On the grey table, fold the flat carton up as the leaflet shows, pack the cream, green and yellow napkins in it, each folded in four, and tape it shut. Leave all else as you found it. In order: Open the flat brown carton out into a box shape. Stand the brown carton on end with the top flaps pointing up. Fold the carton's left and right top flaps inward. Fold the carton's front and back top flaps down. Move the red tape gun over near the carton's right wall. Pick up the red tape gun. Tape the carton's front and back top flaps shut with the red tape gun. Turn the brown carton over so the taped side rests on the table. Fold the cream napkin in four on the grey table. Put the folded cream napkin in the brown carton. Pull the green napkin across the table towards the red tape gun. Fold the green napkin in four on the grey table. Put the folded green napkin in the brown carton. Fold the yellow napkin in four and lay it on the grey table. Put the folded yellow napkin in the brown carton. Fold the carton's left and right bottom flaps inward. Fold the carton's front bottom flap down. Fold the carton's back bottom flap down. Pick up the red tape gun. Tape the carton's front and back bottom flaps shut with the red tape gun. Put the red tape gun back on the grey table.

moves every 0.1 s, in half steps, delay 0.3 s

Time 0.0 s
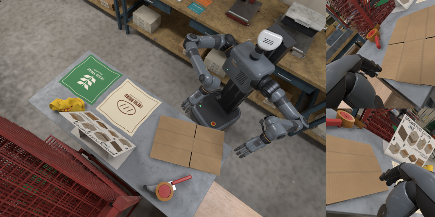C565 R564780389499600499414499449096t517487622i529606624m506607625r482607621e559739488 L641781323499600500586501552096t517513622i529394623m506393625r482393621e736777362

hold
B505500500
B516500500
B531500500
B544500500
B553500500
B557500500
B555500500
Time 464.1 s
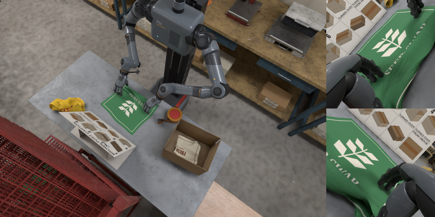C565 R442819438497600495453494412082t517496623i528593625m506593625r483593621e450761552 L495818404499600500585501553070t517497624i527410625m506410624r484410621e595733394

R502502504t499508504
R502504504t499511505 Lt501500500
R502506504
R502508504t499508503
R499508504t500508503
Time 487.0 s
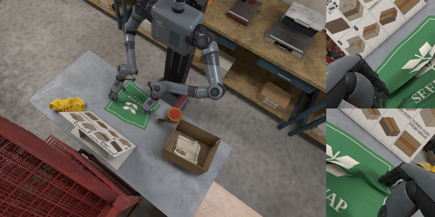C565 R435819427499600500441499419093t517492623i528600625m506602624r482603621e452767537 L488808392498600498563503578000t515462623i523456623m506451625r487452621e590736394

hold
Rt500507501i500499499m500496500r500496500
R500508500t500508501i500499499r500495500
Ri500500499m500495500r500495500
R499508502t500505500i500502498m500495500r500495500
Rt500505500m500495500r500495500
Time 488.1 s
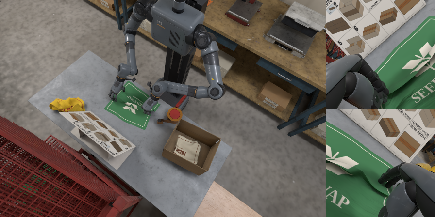C565 R435819427499600499441499419081t517500623i528598625m506597624r483593621e452768537 L488808392498600498563503578000t515462623i523456623m506451625r487452621e590736394

R501510503t500506500i499494500m500494500r500495500
Rt500507500i499494500m500495500r500495500
R499508502i499494500m500495501r500495500
Rt501507501i499495500m500495501r500495500
Rt501506501i499495500m500495501r500495500
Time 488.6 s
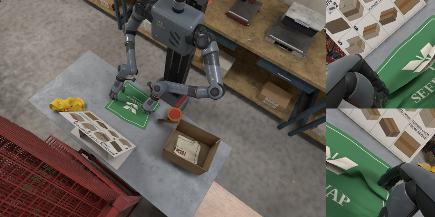C565 R435819427499600499441499419068t516505623i527588625m506591624r484585621e452767537 L488807392498600498563503578000t515462623i523456623m506451625r487452621e590736394

Ri499495500m500495500r500495500
Ri500495500m500495500r500495500
Ri500495500m500495500r500495500
R499508502t500504500i500495500m500495500r500495500
Ri500495500m500495500r500495500
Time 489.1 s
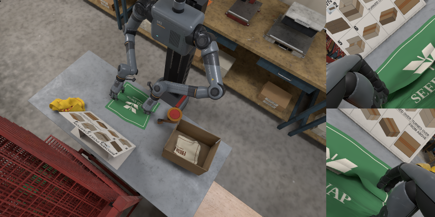C565 R435819427499600500441499419057t516509624i527580625m506585624r485577621e452767537 L488807392498600498563503578000t515462623i523456623m506451625r487452621e590736394

Rt500505500i500495500m500495500r500495500
Ri500495500m500496500r500495500
Rt501506500i500495500m500496500r500495500
Ri500495500m500496500r500495500
Rt501506500i500495500m500496501r500495500
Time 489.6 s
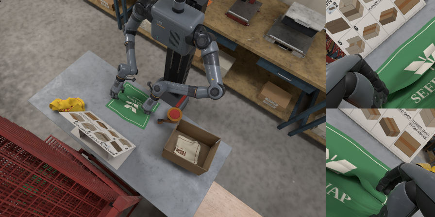C565 R435819427499600500441500419049t516511624i526573625m506578624r485570621e452767537 L488808392498600498563503578000t515462623i523456623m506451625r487452621e590736394

Rt500506500i500495500m500496501r500495500
Rt500507500i500495500m500495500r500495500
Rt500507500i500495500m500495500r500495500
Rt500507500i500495500m500495500r500495500
Rt500508500i499495500m500495500r500495500
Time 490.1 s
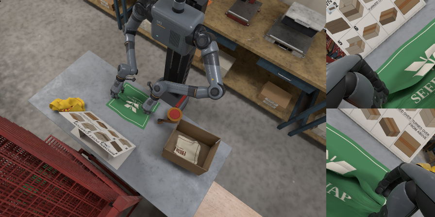C565 R435819427499600500441499419038t517515624i525566625m506572625r486562621e452767537 L488808392498600498563503578000t515462623i523456623m506451625r487452621e590736394

Rt501508500i499494500m500495500r500495500
Rt501509500i499494500m500495500r500494500
R497508501t501509500i499494500m500495500r501494500
Rt501510499i499494500m500495500r501494500
Rt500510499i499493499m500495500
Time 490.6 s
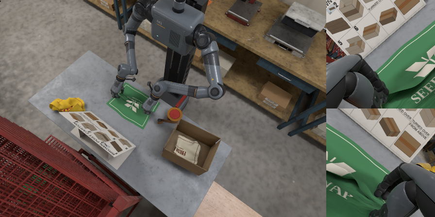C565 R435819427500600500441500419025t516520624i524558625m506564625r487555621e452767537 L488807392498600498563503578000t515462623i523456623m506451625r487452621e590736394

R500506500t500509499i499493499m500495500
R500506500t500507500m500495500
R499508502t500508500m500495500
R499508502t501503499m500495500
Rm500494500
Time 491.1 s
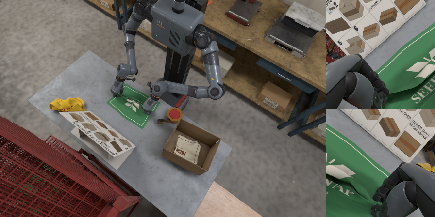C565 R435819427499600500441500419008t516530624i524550625m506557625r487548621e452767537 L488808392498600498563503578000t515462623i523456623m506451625r487452621e590736394

Rm500493499
Rt501513497i500496498m500498498
Rt502524493i499491496m500497497
Rt503533489i499486494m500494496
Rt504532488
